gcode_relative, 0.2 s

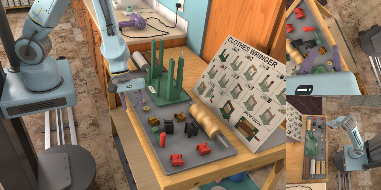R 340 -344 135, 4 -42 -91, -94 29 -17, 47. Base. Camera 176 -967 644, 28 76 -58, 94 -34 1

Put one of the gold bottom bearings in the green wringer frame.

G91 G1 X33.9 Y9.4 Z-26.5 A-3.9 B4.7 C9.5 S47.0
